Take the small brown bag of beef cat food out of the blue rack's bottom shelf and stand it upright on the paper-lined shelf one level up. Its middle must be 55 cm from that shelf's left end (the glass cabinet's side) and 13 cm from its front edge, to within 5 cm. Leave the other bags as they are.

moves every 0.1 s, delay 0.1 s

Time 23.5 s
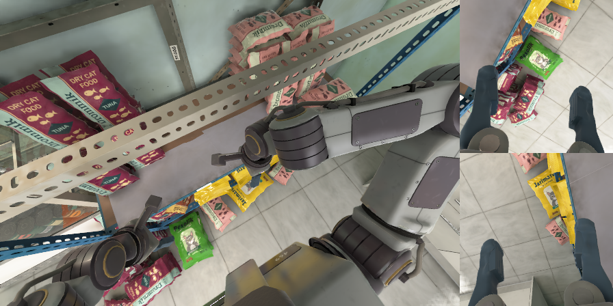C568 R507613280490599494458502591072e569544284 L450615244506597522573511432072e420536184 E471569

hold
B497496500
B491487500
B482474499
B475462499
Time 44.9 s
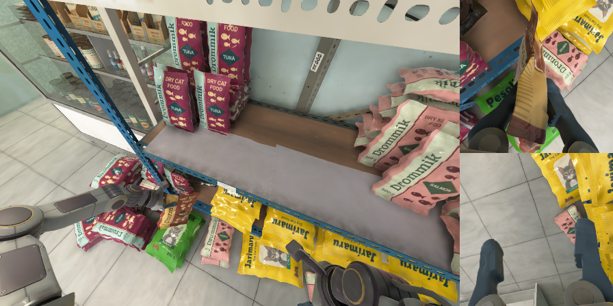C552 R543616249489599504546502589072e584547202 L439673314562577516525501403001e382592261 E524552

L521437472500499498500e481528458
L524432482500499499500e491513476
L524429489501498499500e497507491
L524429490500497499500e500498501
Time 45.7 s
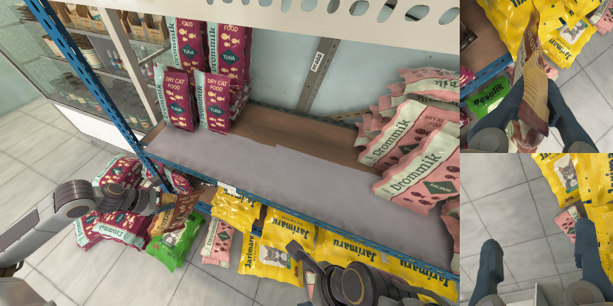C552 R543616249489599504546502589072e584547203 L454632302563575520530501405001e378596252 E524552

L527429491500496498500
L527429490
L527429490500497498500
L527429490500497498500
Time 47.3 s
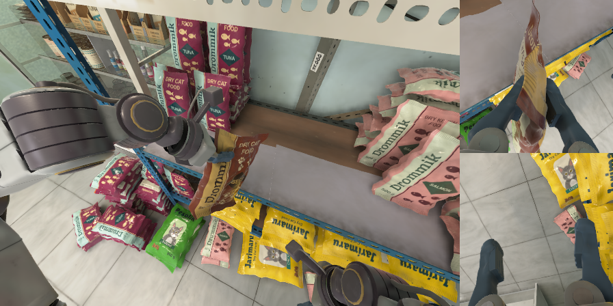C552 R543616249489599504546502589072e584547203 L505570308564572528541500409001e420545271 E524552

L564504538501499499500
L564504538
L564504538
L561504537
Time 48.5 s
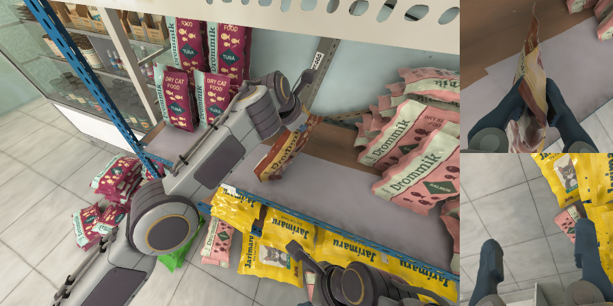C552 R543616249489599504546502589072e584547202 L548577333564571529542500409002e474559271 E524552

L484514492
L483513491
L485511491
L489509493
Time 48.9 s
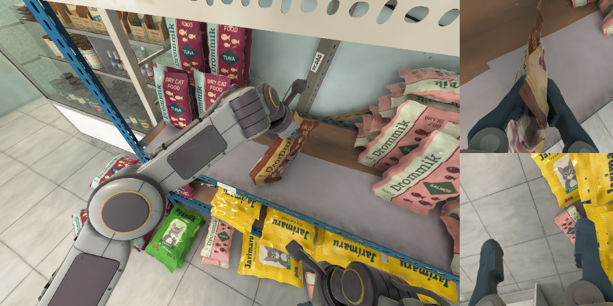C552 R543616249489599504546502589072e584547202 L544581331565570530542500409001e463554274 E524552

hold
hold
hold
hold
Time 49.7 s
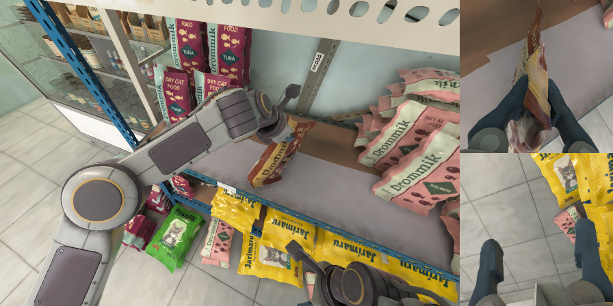C552 R543616249489599504546502589072e584547202 L542582330565570529541500409001e460553275 E524552

hold
hold
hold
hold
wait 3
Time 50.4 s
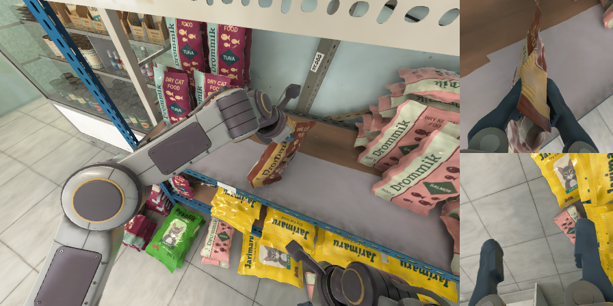C552 R543616249489599504546502589072e584547202 L542582330565570529541500409001e460553275 E524552

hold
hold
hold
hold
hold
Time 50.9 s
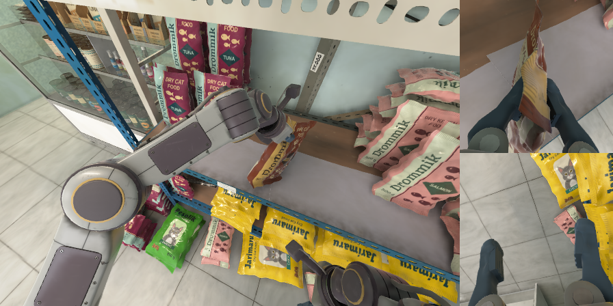C552 R543616249489599504546502589072e584547202 L542582330565570529541500409001e460553275 E524552

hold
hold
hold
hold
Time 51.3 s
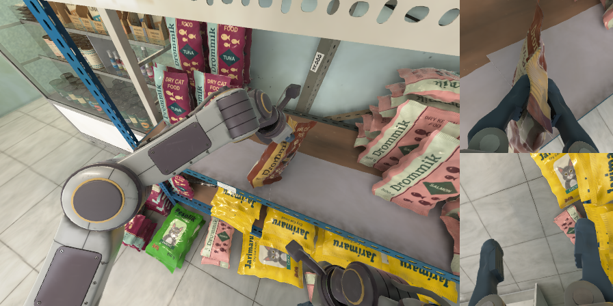C552 R543616249489599504546502589072e584547202 L542582330565570529541500409001e460553275 E524552

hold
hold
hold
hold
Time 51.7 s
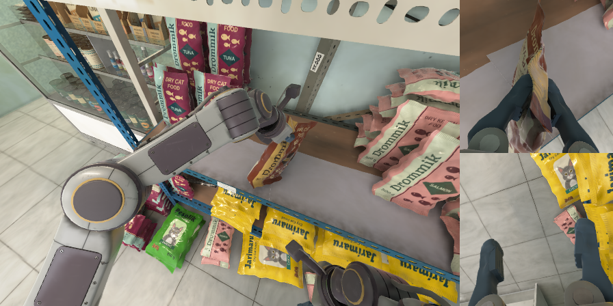C552 R543616249489599504546502589072e584547202 L542582330565570529541500409001e460553275 E524552

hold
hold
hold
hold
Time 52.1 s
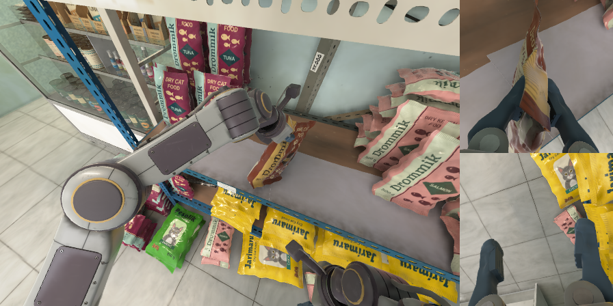C552 R543616249489599504546502589072e584547202 L542582330565570529541500409001e460553275 E524552

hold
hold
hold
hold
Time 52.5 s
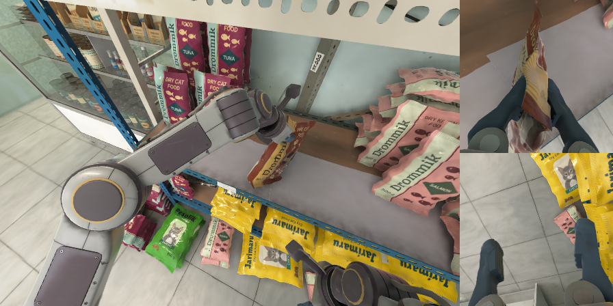C552 R543616249489599504546502589072e584547202 L542582330565570529541500409001e460553275 E524552

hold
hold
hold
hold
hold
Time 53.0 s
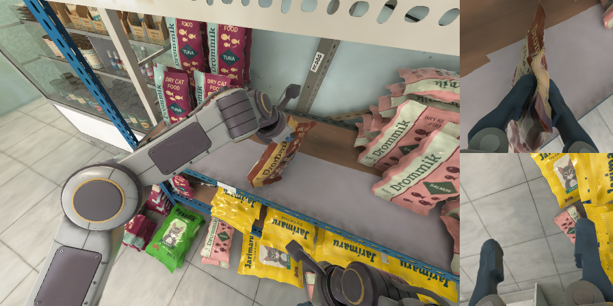C552 R543616249489599504546502589072e584547202 L541582330565571529541500409000e460553275 E524552

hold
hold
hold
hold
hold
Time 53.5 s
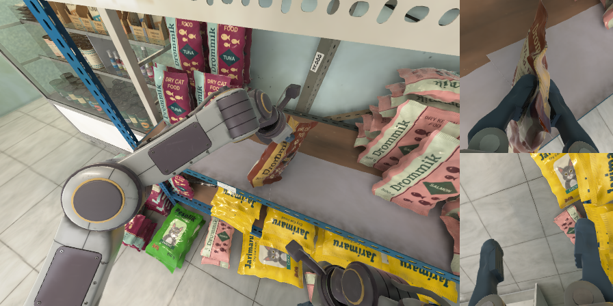C552 R543616249489599504546502589072e584547202 L541582330565571529541500409001e460553275 E524552

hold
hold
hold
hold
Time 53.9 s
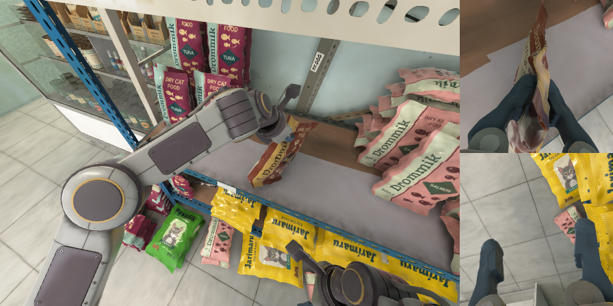C552 R543616249489599504546502589072e584547202 L541582330565571529541500409001e460553275 E524552

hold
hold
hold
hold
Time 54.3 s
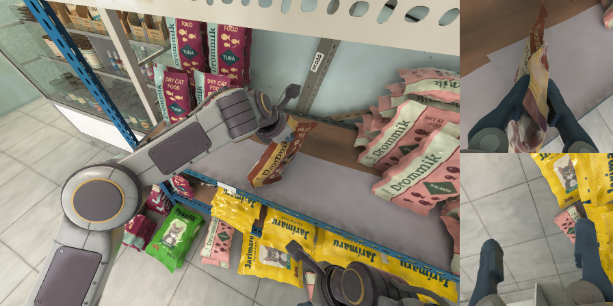C552 R543616249489599504546502589072e584547202 L541582330565571529541500409001e460553275 E524552

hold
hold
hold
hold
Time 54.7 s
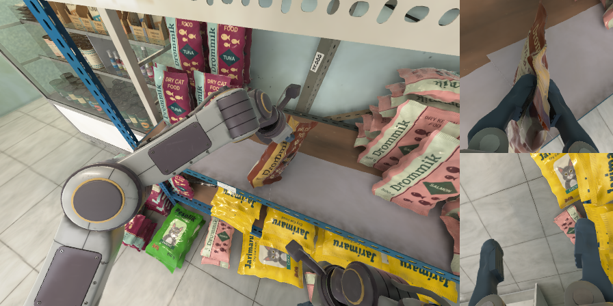C552 R543616249489599504546502589072e584547202 L541582330565571529541500409001e460553275 E524552

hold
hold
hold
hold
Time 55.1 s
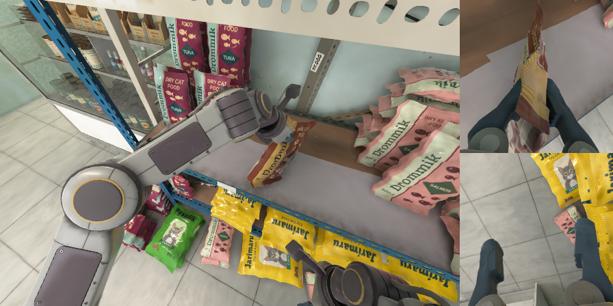C552 R543616249489599504546502589072e584547202 L542582330565571529541500409001e460553275 E524552

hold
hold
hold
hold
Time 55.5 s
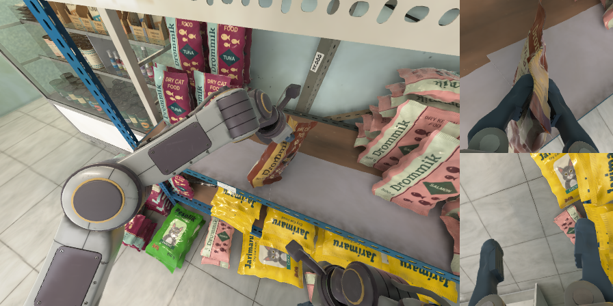C552 R543616249489599504546502589072e584547202 L541582330565571529541500409001e460553275 E524552

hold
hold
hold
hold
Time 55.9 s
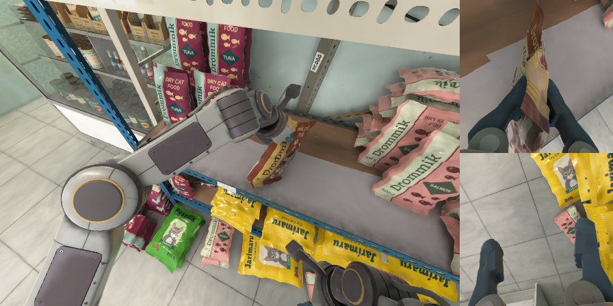C552 R543616249489599504546502589072e584547202 L542582330565571529541500409000e460553275 E524552

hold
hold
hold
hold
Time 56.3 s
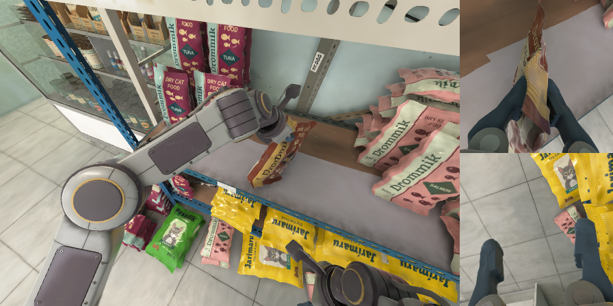C552 R543616249489599504546502589072e584547202 L541582330565571529541500409001e460553275 E524552

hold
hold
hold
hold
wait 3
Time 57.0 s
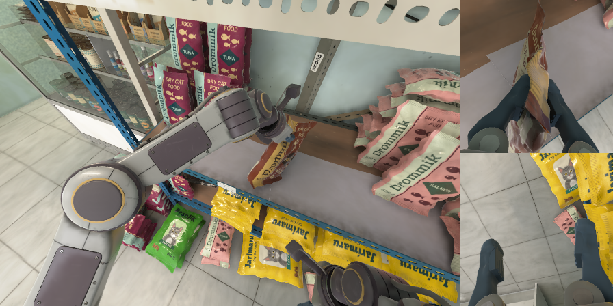C552 R543616249489599504546502589072e584547202 L541582330565571529541500409001e460553275 E524552

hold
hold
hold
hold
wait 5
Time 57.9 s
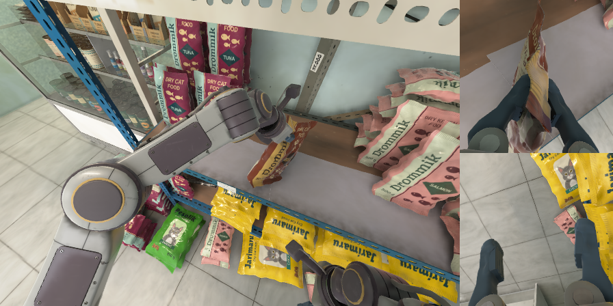C552 R543616249489599504546502589072e584547202 L542582330565570529541500409001e460553275 E524552

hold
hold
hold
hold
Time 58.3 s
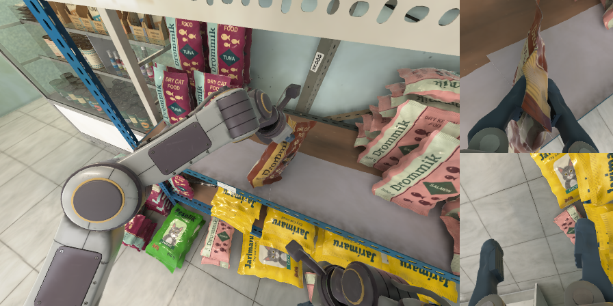C552 R543616249489599504546502589072e584547202 L542582330565570529541500409001e460553275 E524552

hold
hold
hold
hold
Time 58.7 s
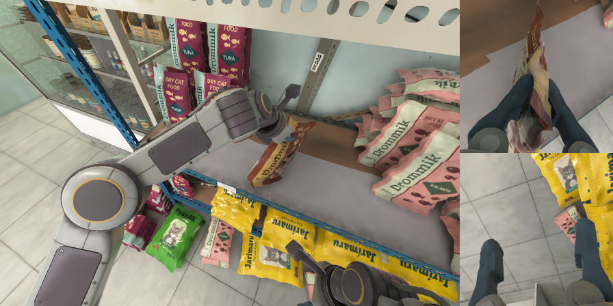C552 R543616249489599504546502589072e584547202 L542582330565570529541500409001e460553275 E524552

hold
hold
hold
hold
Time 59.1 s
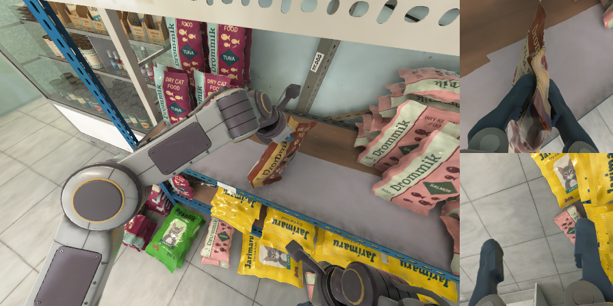C552 R543616249489599504546502589072e584547202 L541582330565571529541500409001e460553275 E524552

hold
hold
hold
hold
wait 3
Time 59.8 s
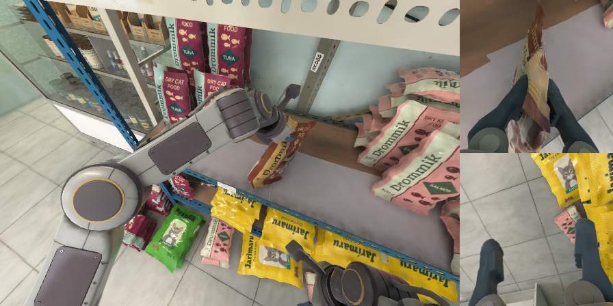C552 R543616249489599504546502589072e584547202 L541582330565571529541500409001e460553275 E524552

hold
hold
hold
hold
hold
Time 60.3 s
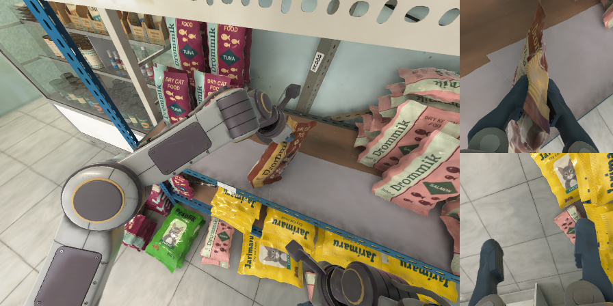C552 R543616249489599504546502589072e584547202 L541582330565571529541500409001e460553275 E524552

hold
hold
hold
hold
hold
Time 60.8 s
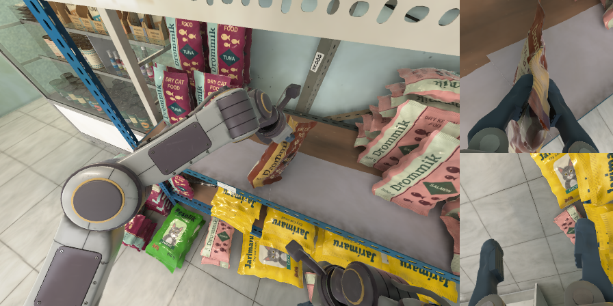C552 R543616249489599504546502589072e584547202 L541582330565571529541500409001e460553275 E524552

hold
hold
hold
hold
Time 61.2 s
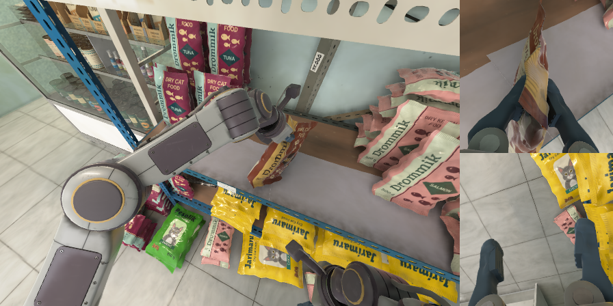C552 R543616249489599504546502589072e584547202 L541582330565571529541500409000e460553275 E524552

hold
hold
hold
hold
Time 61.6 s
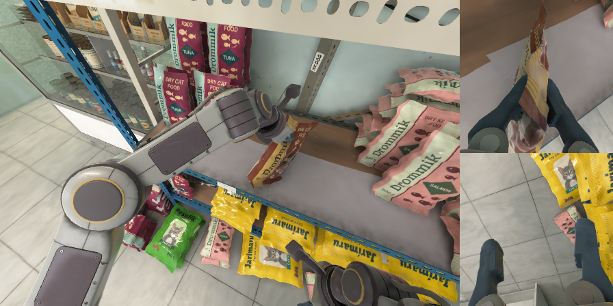C552 R543616249489599504546502589072e584547202 L541582330565571529541500409000e460553275 E524552

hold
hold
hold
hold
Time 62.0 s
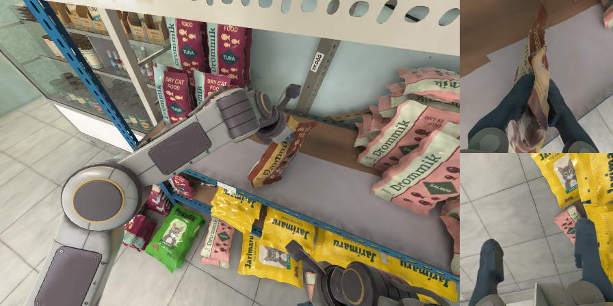C552 R543616249489599504546502589072e584547202 L541582330565571529541500409001e460553275 E524552

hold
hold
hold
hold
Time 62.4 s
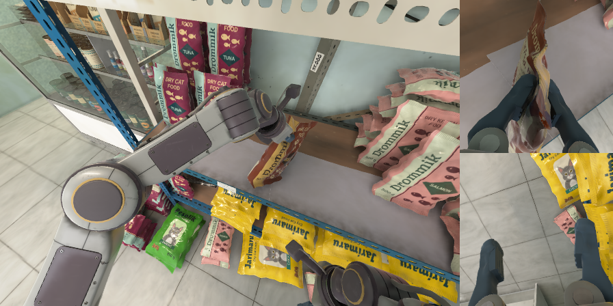C552 R543616249489599504546502589072e584547202 L541582330565571529541500409001e460553275 E524552

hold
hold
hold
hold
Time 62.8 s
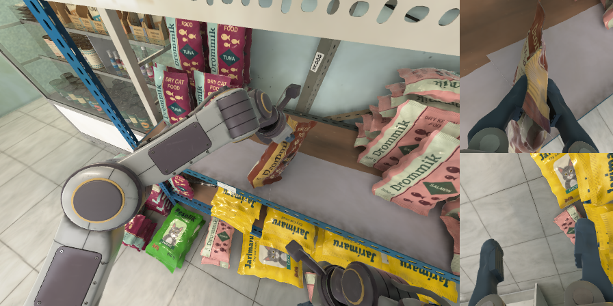C552 R543616249489599504546502589072e584547202 L542582330565571529541500409001e460553275 E524552

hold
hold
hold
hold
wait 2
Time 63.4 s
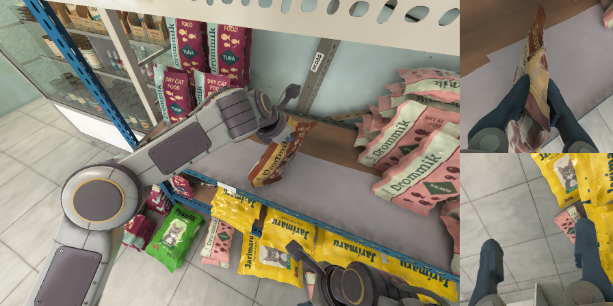C552 R543616249489599504546502589072e584547202 L541582330565571529541500409001e460553275 E524552

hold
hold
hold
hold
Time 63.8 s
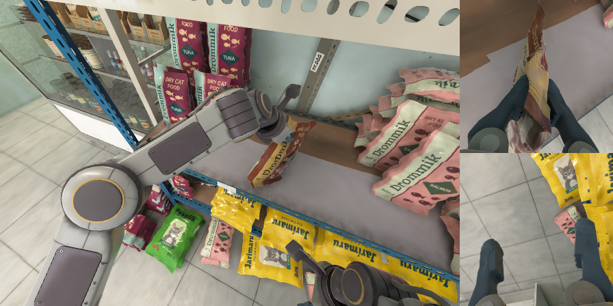C552 R543616249489599504546502589072e584547202 L542582330565571529541500409001e460553275 E524552

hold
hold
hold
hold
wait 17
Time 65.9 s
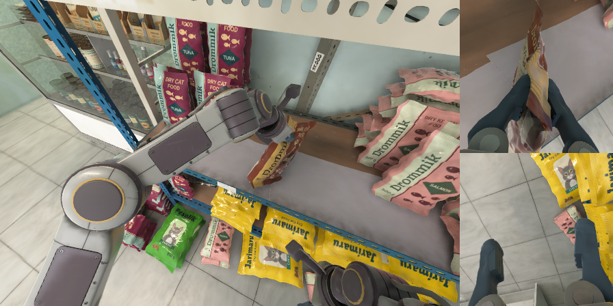C552 R543616249489599504546502589072e584547202 L542582330565570529541500409001e460553275 E524552

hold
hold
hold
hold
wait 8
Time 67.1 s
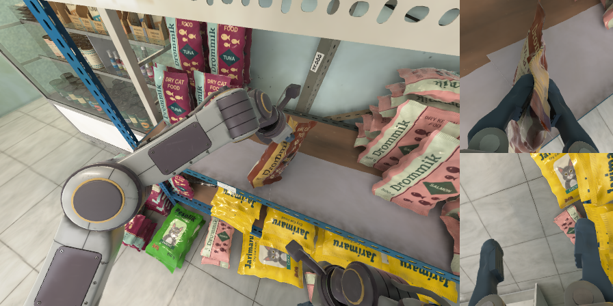C552 R543616249489599504546502589072e584547202 L541582330565571529541500409001e460553275 E524552

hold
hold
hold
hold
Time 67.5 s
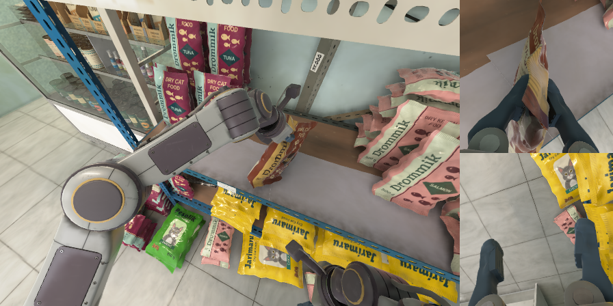C552 R543616249489599504546502589072e584547202 L541582330565571529541500409000e460553275 E524552

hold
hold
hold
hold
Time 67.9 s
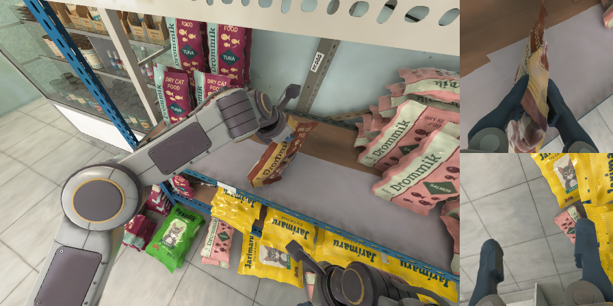C552 R543616249489599504546502589072e584547202 L541582330565571529541500409000e460553275 E524552

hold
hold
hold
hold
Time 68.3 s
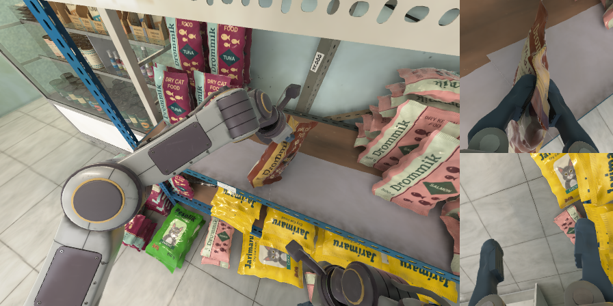C552 R543616249489599504546502589072e584547202 L541582330565571529541500409000e460553275 E524552

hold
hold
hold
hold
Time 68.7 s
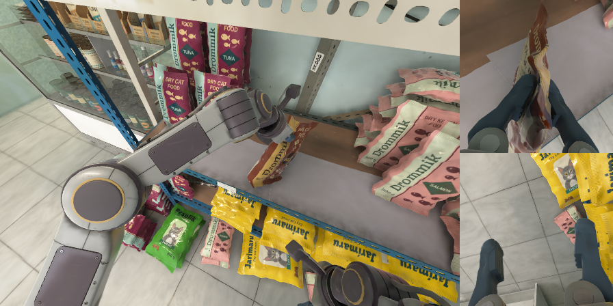C552 R543616249489599504546502589072e584547202 L542582330565571529541500409001e460553275 E524552

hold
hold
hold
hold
L501499501
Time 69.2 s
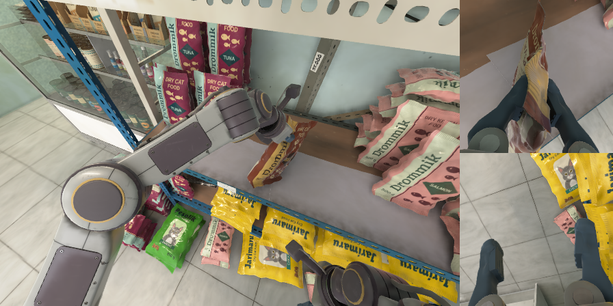C552 R543616249489599504546502589072e584547202 L542582330565571529541500409001e460553275 E524552

L501493501500499499500
L502485501
L503479501501499497500
L506475504502498496500
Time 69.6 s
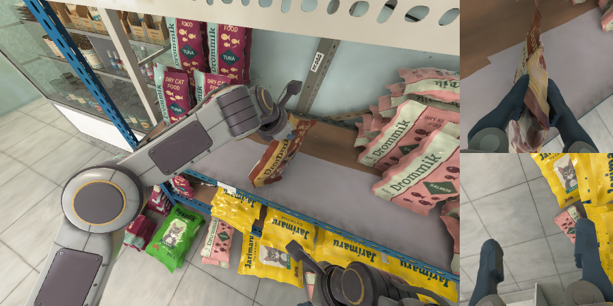C552 R543616249489599504546502589072e584547202 L542578330565569530542500409001e461552274 E524552

L510474507503497495500
L514478510503496493500
L517484512504494492500
L519491514504494492500
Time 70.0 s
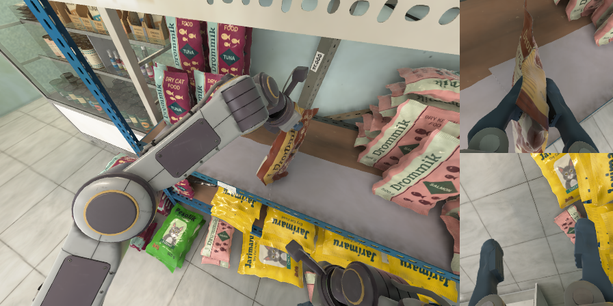C552 R543616249489599504546502589072e584547203 L546572333568565534545500411001e466553272 E524552

L519495514504493492500
L518497514504494493500
L515499511504495494500
L510499508
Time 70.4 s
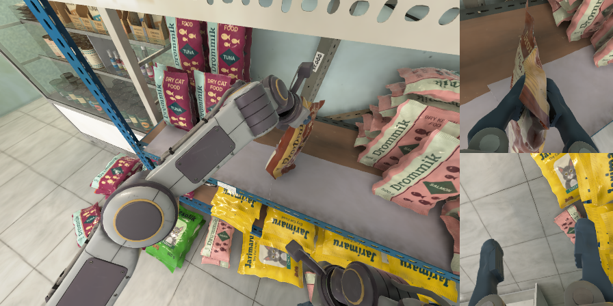C552 R543616249489599504546502589072e584547203 L551571337570558541551500414001e472557271 E524552

hold
hold
hold
hold
